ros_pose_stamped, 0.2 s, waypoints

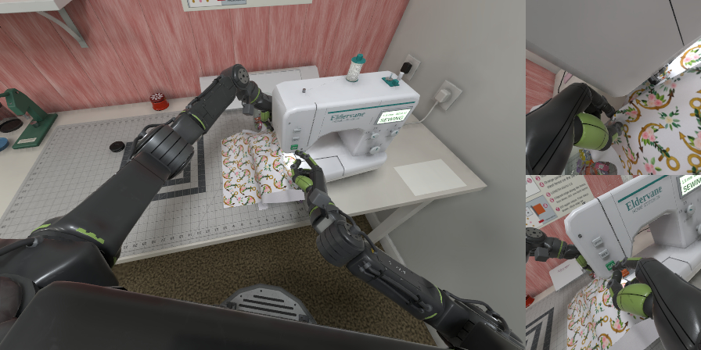R 425 -4 155, 49 77 -41, 87 -48 14, 0, tips 32 78 95, 29 110 121, 5 40 64, -10 37 59, -22 37 55. L 665 61 98, 9 -2 -100, -34 94 -5, 0, tips 19 -45 122, 18 -59 124, 6 -45 62, -10 -43 56, -22 -42 51. Base. Head 8 53. Camera 96 10 580, 59 9 -80, 15 -99 0
right_pose: {position: {x: 0.4251, y: -0.0037, z: 0.1554}, orientation: {x: -0.702, y: -0.459, z: -0.495, w: 0.226}}
right_gripper: {position: 0.0000}
right_thumb: {thumb_x: 0.0323, thumb_y: 0.0782, thumb_z: 0.0947}
right_index: {index_x: 0.0289, index_y: 0.1103, index_z: 0.1212}
right_middle: {middle_x: 0.0055, middle_y: 0.0402, middle_z: 0.0639}
right_ring: {ring_x: -0.0097, ring_y: 0.0372, ring_z: 0.0591}
right_little: {little_x: -0.0220, little_y: 0.0374, little_z: 0.0548}
left_pose: {position: {x: 0.6651, y: 0.0609, z: 0.0982}, orientation: {x: -0.173, y: 0.984, z: -0.017, w: 0.043}}
left_gripper: {position: 0.0000}
left_thumb: {thumb_x: 0.0191, thumb_y: -0.0446, thumb_z: 0.1216}
left_index: {index_x: 0.0181, index_y: -0.0586, index_z: 0.1239}
left_middle: {middle_x: 0.0064, middle_y: -0.0452, middle_z: 0.0625}
left_ring: {ring_x: -0.0097, ring_y: -0.0434, ring_z: 0.0555}
left_little: {little_x: -0.0220, little_y: -0.0417, little_z: 0.0507}
base: {forward: 0.0000, left: 0.0000, turn_left: 0.000}
head: {pan: 0.147, tilt: 0.928}

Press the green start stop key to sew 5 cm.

right_pose: {position: {x: 0.4250, y: -0.0038, z: 0.1554}, orientation: {x: -0.702, y: -0.459, z: -0.495, w: 0.226}}
right_thumb: {thumb_x: 0.0322, thumb_y: 0.0783, thumb_z: 0.0948}
right_index: {index_x: 0.0289, index_y: 0.1097, index_z: 0.1217}
right_middle: {middle_x: 0.0054, middle_y: 0.0404, middle_z: 0.0642}
right_little: {little_x: -0.0218, little_y: 0.0374, little_z: 0.0547}
left_pose: {position: {x: 0.6660, y: 0.0611, z: 0.0987}, orientation: {x: -0.173, y: 0.984, z: -0.017, w: 0.046}}
left_thumb: {thumb_x: 0.0179, thumb_y: -0.0614, thumb_z: 0.1136}
left_index: {index_x: 0.0197, index_y: -0.0397, index_z: 0.1156}
left_middle: {middle_x: 0.0064, middle_y: -0.0446, middle_z: 0.0632}
left_ring: {ring_x: -0.0098, ring_y: -0.0437, ring_z: 0.0553}
left_little: {little_x: -0.0214, little_y: -0.0409, little_z: 0.0515}
base: {forward: -0.0001, left: 0.0000, turn_left: 0.000}
head: {pan: 0.145, tilt: 0.927}
